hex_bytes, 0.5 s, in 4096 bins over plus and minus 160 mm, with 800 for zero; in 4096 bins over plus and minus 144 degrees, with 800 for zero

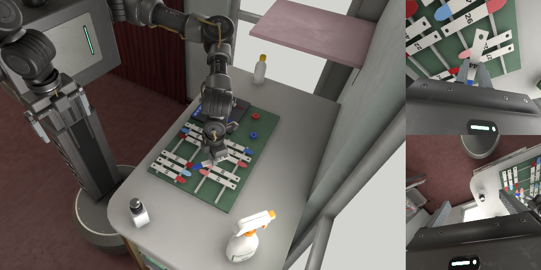R -337 549 487, 0 100 0, 63 0 78, 110. L 55 863 599, 0 100 -1, 39 -1 -92, 20. Base. Camera 952, 2 77 64, 100 -2 0

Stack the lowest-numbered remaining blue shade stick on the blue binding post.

800800800800800800000B6F2A87F67FA8044F0DB7800800800
